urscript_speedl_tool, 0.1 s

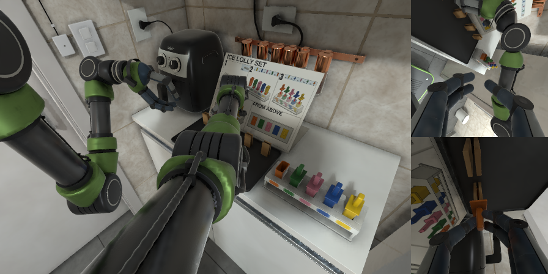R 14 466 677, -42 82 40, -69 0 -72, 6, tips 0 -11 144, 12 12 146, -12 12 146. L -122 285 490, 76 60 -24, 59 -80 -12, 17, tips 0 18 145, 12 -17 147, -12 -17 147. Base. Camera 1489, -6 66 75, 100 9 0

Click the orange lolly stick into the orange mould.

speedl(in_tool([-0.052, 0.001, -0.075, 0.00, 0.00, 0.00]), a=5) # right
rq_move(255) # right
set_thumb([0.000, 0.000, 0.000]) # right
set_index([0.000, 0.000, 0.000]) # right
set_middle([0.000, 0.000, 0.000]) # right
speedl(in_tool([0.000, 0.000, 0.000, 0.00, 0.00, 0.00]), a=5) # left
rq_move(220) # left
set_thumb([0.000, 0.000, 0.000]) # left
set_index([0.000, 0.000, 0.000]) # left
set_middle([0.000, 0.000, 0.000]) # left
set_base([0.000, 0.000, 0.00])
